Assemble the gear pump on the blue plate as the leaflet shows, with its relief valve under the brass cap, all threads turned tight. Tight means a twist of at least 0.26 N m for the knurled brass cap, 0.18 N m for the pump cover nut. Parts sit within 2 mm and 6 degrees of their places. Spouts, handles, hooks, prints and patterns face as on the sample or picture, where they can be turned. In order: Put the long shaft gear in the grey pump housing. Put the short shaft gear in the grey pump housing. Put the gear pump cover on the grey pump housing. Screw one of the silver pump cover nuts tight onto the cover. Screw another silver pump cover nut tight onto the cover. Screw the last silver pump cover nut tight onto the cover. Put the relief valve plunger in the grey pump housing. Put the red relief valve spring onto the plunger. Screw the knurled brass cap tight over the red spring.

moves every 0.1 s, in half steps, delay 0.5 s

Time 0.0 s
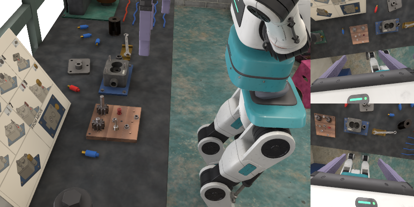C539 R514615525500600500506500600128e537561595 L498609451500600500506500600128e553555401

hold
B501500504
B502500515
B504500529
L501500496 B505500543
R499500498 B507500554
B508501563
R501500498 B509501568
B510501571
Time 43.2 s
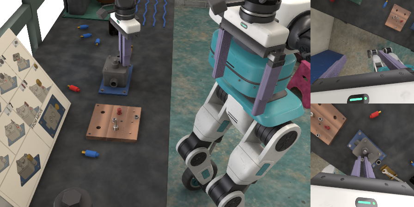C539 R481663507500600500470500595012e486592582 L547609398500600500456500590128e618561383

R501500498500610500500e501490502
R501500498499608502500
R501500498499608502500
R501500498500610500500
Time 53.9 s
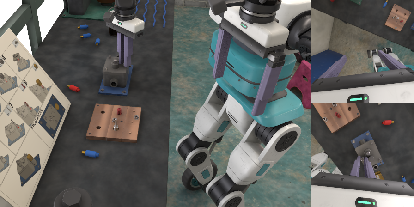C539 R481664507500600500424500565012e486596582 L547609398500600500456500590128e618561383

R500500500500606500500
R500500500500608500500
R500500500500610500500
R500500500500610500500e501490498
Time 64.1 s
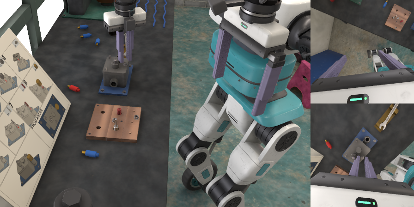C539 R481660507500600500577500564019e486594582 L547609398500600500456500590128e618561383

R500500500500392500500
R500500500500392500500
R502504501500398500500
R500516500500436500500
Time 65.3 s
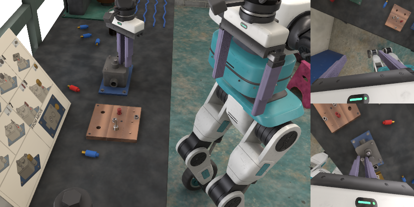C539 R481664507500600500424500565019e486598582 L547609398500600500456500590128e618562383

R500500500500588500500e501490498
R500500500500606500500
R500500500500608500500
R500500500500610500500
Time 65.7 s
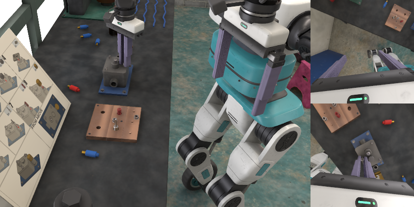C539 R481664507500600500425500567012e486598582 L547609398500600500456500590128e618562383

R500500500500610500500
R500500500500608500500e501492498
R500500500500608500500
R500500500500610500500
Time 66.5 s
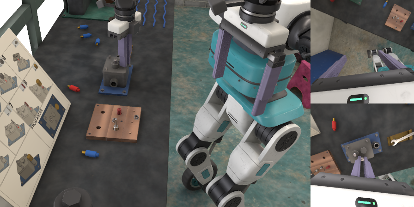C539 R481664507500600500567500574012e486596582 L547609398500600500456500590128e618562383

R500500500500608500500
R500500500500610500500
R500500500500610500500e501492498
R500500500500610500500
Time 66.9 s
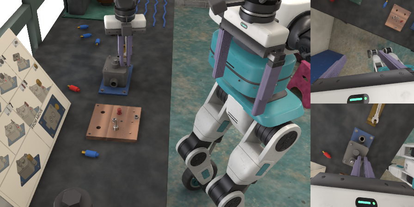C539 R481664507500600500600500499012e486595582 L547609398500600500456500590128e618561383

R500500500500608500500
R500500500500608500500
R500500500500602500500
R500500500500564500500e501492502
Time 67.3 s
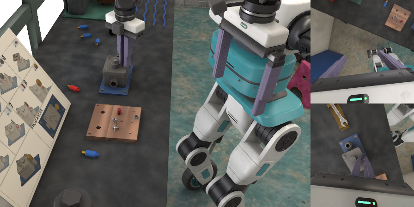C539 R481664507500600500566500425012e486595582 L547609398500600500456500590128e618561383

R500500500500522500500
hold
hold
R500500500500500500510
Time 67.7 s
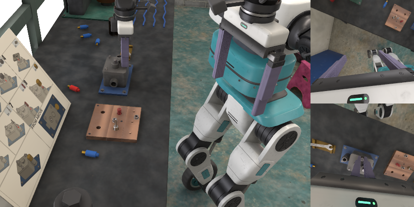C539 R481664507500600500491500400012e486594582 L547609398500600500456500590128e618561383

R500500500500500500507
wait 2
R500490500500474500500
R500474500500430500500
R500472500500400500500
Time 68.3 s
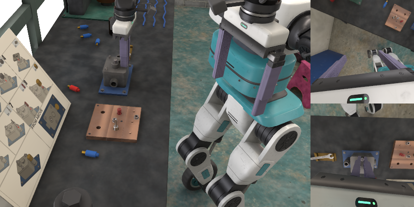C539 R481664507500600500481500402012e486593582 L547609398500600500456500590128e618561383

R500486500500392500500
R500498500500392500500e500500500
R500500500500392500500
R500500500500390500500
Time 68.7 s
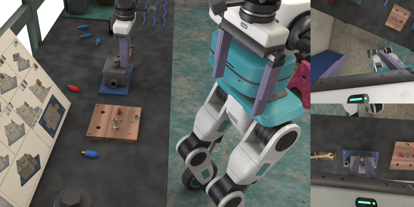C539 R481663507500600500497500400019e486593582 L547609398500600500456500590128e618561383

R500502500500390500500
R500500500500390500500
R500500500500390500500e500500500
R500500500500392500500
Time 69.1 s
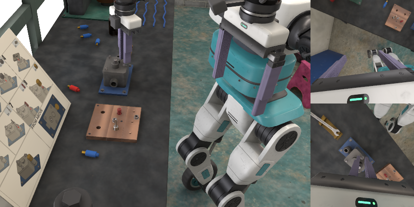C539 R481660507500600500571500430019e486593582 L547609398500600500456500590128e618561383

R500500500500392500500
R500500500500390500500
R500500500500390500500
R500500500500392500500e499502496
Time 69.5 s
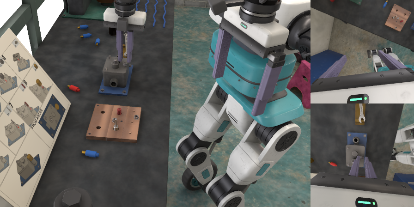C539 R481660507500600500600500506019e486595582 L547609398500600500456500590128e618561383

R500500500502392501500
R500500500500390500500
R500500500500390500500
R500500500500390500500e500500500
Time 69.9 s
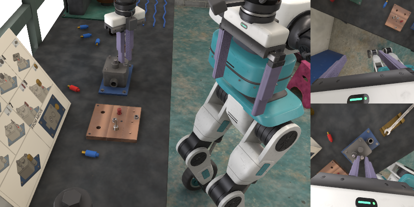C539 R481660507500600500562500578019e486596582 L547609398500600500456500590128e618561383

R500500500500390500500
R500510500502416501500
R500526500502462501500
R500528500500490500481
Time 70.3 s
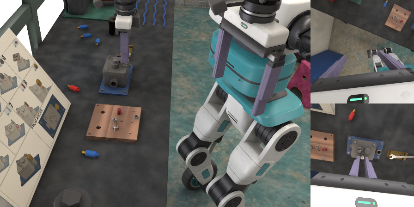C539 R481660507500600500484500599019e486597582 L547609398500600500456500590128e618561383

R500514500
hold
hold
hold
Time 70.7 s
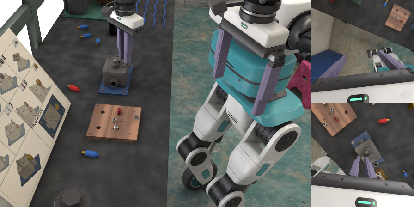C539 R481661507500600500425500566019e486599582 L547609398500600500456500590128e618561383

hold
R500500500500528500500
R500500500500574500500
R500500500500602500500e501490498
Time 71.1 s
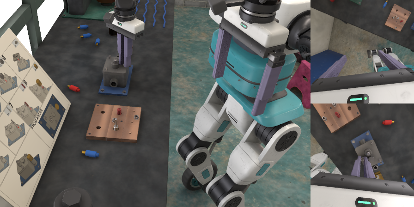C539 R481664507500600500424500565012e486600582 L547609398500600500456500590128e618561383

R500500500500612500500
R500500500500588500500
R500500500500542500500
hold
hold
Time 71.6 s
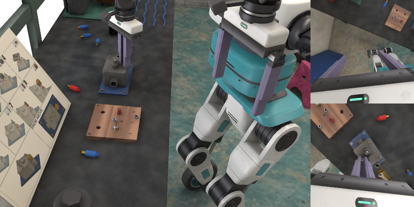C539 R481664507500600500452500588012e486599582 L547609398500600500456500590128e618562383

R500500500500548500500
R500500500500596500500
R500500500500612500500
R500500500500606500500e500496500
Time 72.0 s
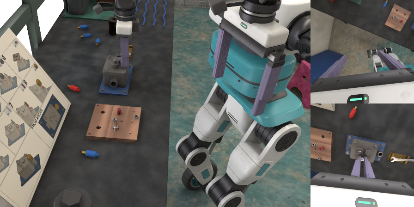C539 R481664507500600500501500600012e486598582 L547609398500600500456500590128e618562383

R500500500500566500500
hold
hold
hold
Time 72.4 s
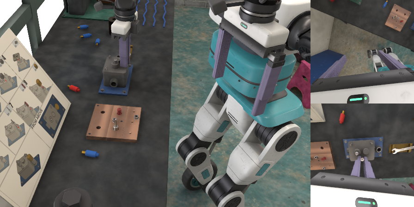C539 R481664507500600500546500589012e486599582 L547609398500600500456500590128e618562383

R500500500500548500500
R500500500500598500500
R500500500500612500500e501492498
R500500500500604500500
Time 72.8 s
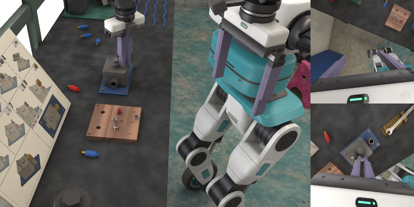C539 R481664507500600500577500564012e486598582 L547609398500600500456500590128e618561383

R500500500500566500500
hold
hold
R500500500500500500500
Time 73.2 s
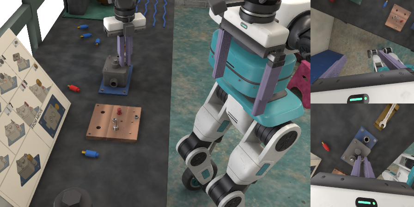C539 R481664507500600500598500521012e486597582 L547609398500600500456500590128e618561383

hold
R500500500500508500500
R500500500500548500500
R500500500500592500500
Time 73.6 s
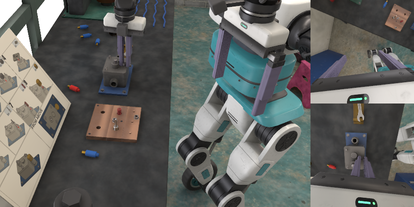C539 R481664507500600500598500482012e486597582 L547609398500600500456500590128e618561383

R500500500500610500500e501492498
R500500500500604500500
R500500500500564500500
R500500500500524500500
hold
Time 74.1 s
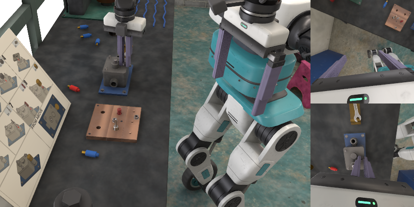C539 R481664507500600500590500457012e486597582 L547609398500600500456500590128e618561383

hold
R500500500500524500500
R500500500500546500500
R500500500500554500500
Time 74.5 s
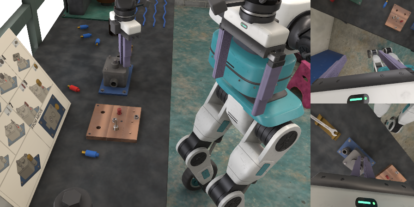C539 R481664507500600500550500414012e486596582 L547609398500600500456500590128e618561383

R500500500500554500500
R500500500500534500500
R498500499500514500500
hold
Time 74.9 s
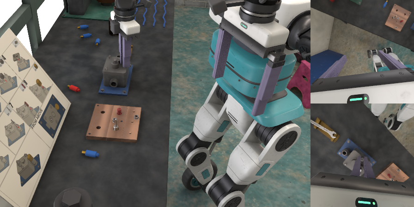C539 R481664507500600500539500408012e486596582 L547609398500600500456500590128e618561383

hold
R500500500500504500510
R500500500500502500504
hold
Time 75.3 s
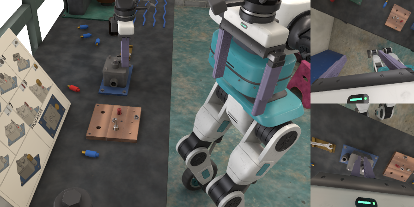C539 R481664507500600500512500401012e486596582 L547609398500600500456500590128e618561383

hold
R500500500500502500500
hold
hold
hold
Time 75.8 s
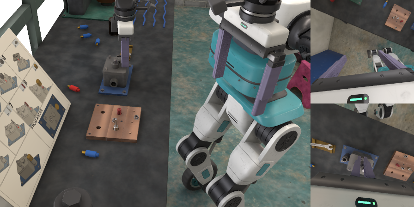C539 R481664507500600500511500401021e486596582 L547609398500600500456500590128e618561383

R500488500
R499472498500496500510
R498452485500478500500
R498442468500456500500e494466467
R496458439500438500500e486474436
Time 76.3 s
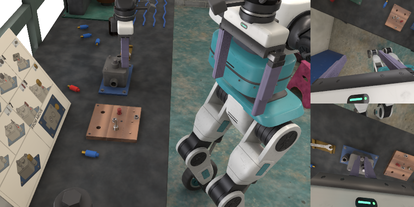C539 R481664507500600500510500400016e486596582 L547609398500600500456500590128e618561383

R493486411500428500500
R493510398500424500500
R491522398499424502500
R493526398499424502500
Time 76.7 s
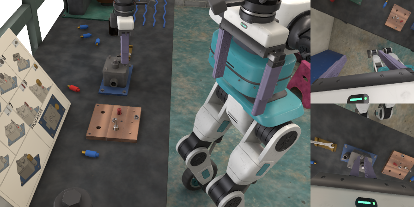C539 R481657505500600500522500402016e485592578 L547609398500600500456500590128e618561383

R493526398498424499500
R491528398498424501500
R490530400498426501500
R491532412498434501500
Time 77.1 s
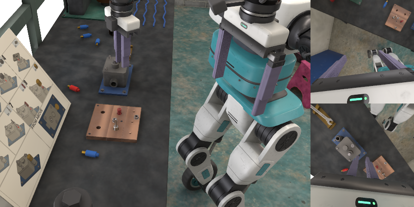C539 R480654485501600501570500428026e482592557 L547609398500600500456500590128e618561383

R493532428498444501500
R494528455498460501500
R496522478499476502500
R498512491499488502500
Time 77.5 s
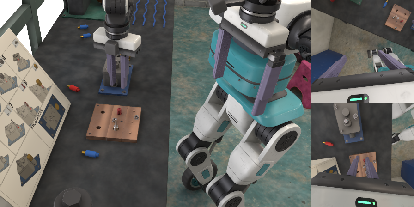C539 R478660463501600501598500479026e485596534 L547609398500600500456500590128e618561383

hold
hold
hold
R498512501
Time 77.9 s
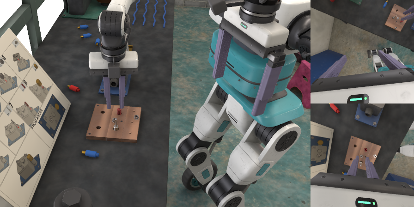C539 R477667449501600501599499516026e489600523 L547609398500600500456500590128e618561383

R498524501
R499536502
R499542502500498500500
R499534502
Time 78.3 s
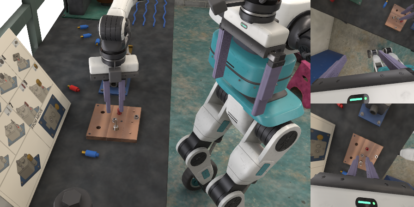C539 R477668449500600500598500519026e489600523 L547609398500600500456500590128e618561383

R500522500
R500512500
hold
hold
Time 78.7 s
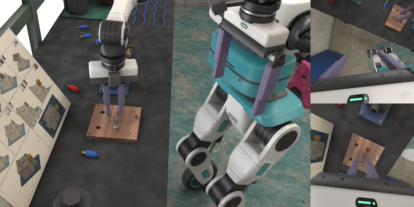C539 R477674449500600501598500519026e489604523 L547609398500600500456500590128e618561383

R500500500500500500474
hold
hold
hold
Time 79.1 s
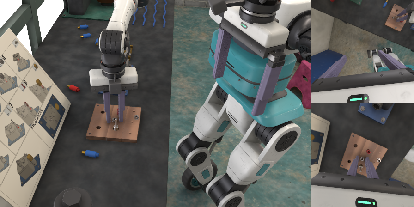C539 R477678449500600500598500520026e489605523 L547609398500600500456500590128e618561383

hold
hold
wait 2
R500490500
R500478500500496500500
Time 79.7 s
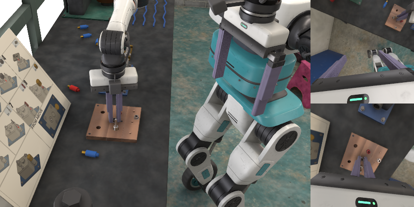C539 R477678449500600500598500520012e489605523 L547609398500600500456500590128e618561383

R499460504500478500500
R497444510500456500500
R496432528500436500500
R493430550501424498500
R489444572501418498500
R489464586501416498500
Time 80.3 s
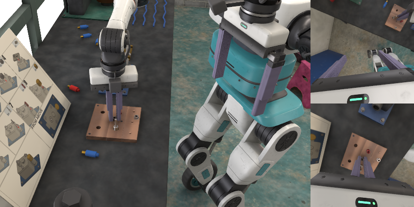C539 R477675449500600501597500524012e489603523 L547609398500600500456500590128e618561383

R487478594501416498500
R486484598502416499500
R488488596502416501500
R488488596502416501500
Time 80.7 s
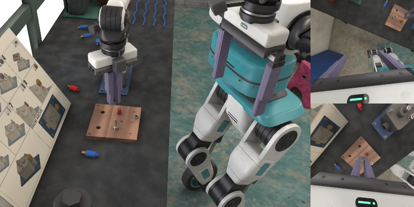C539 R475660457500600500573500568012e485596535 L547609398500600500456500590128e618561383

R486488598502416499500
R486488596502416499500e512498586
R486492596502416499500e517498583
R487494594502418501500
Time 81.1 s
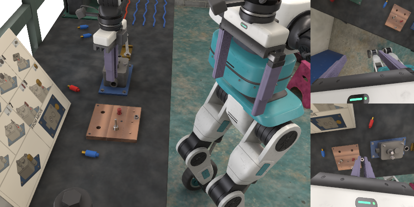C539 R472655478500600499517501599012e482596556 L547609398500600500456500590128e618561383

R488506580500428500500
R491516564502440501500
R494520538502458501500
R498520516502476499500
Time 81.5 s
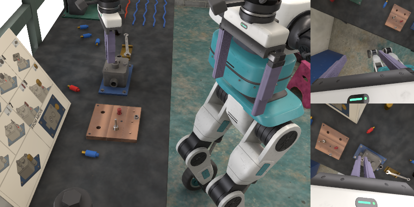C539 R469652500500600500454500589012e484596576 L547609398500600500456500590128e618561383

R499512504502488499500
R498504499500496500500
hold
hold
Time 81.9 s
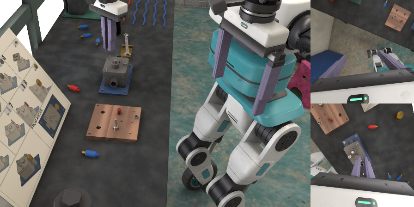C539 R467654516500600500417500556012e488598588 L547609398500600500456500590128e618561383

R502506501
R502514501
R500520500
R500522500
